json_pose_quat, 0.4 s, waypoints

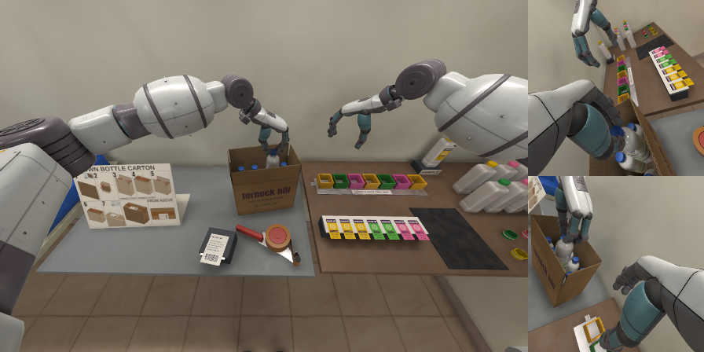R 692 -301 1162, 0 -1 -100, 77 63 0, 85, tips 21 5 153, 34 110 155, 9 111 155. L 679 -35 1115, 0 0 -100, -28 96 0, 18, tips 22 -39 153, 33 -75 154, 9 -79 155. Base. Head 0 46. Camera 134 0 1532, 70 0 -72, 0 -100 0
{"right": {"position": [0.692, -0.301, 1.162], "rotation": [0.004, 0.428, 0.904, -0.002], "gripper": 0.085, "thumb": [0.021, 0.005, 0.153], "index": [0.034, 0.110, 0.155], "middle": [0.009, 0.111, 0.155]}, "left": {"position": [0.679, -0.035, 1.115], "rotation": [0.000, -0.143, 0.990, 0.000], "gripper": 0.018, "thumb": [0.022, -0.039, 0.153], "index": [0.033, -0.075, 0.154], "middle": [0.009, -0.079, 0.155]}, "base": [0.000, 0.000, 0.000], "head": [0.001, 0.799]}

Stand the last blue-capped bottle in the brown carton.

{"right": {"position": [0.691, -0.301, 1.163]}, "left": {"position": [0.679, -0.035, 1.039], "rotation": [0.002, -0.143, 0.990, 0.000], "gripper": 0.003, "thumb": [0.022, -0.065, 0.144], "index": [0.031, -0.063, 0.150], "middle": [0.008, -0.062, 0.147]}, "head": [0.004, 0.800]}
